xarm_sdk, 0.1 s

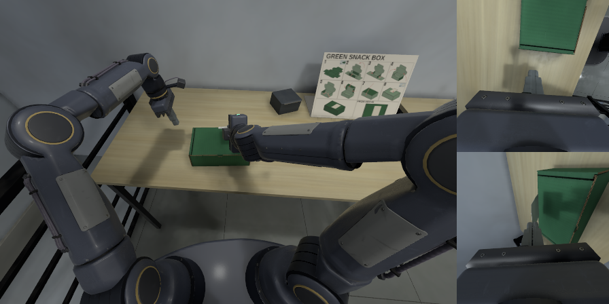R 498 -53 187, 81 14 -56, -57 2 -82, 0. L 589 156 152, -1 -21 -98, -100 5 0, 0. Base. Head -5 52. Camera 48 -6 632, 61 -5 -79, -9 -100 0
right.set_servo_cartesian([498.3, -53.2, 186.9, -124.6, 5.7, -84.1])
right.set_gripper_position(1)
left.set_servo_cartesian([589.2, 156.0, 152.3, 179.8, -11.9, -92.9])
left.set_gripper_position(0)
base.move(0.0, 0.0, 0.0)
head.move(-4.9, 51.9)

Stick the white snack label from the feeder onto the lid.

right.set_servo_cartesian([490.4, -39.1, 186.4, -124.6, 5.7, -84.6])
right.set_gripper_position(0)
left.set_servo_cartesian([589.2, 155.8, 152.4, 179.8, -11.8, -92.9])
left.set_gripper_position(2)
base.move(0.1, 0.0, 0.0)
